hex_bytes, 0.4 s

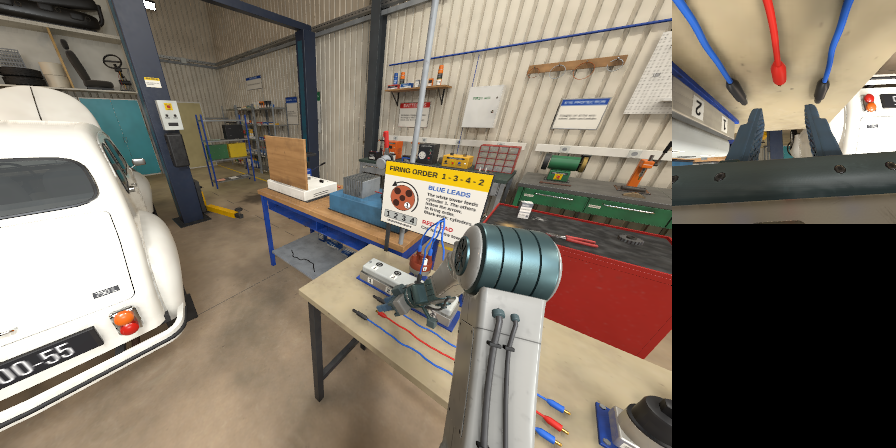R 169 592 587, -53 71 47, -66 0 -75, 40. Base. Camera 655, 0 43 90, 100 0 0

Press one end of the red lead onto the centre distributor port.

8267F383A80B7F4821AD4800800800
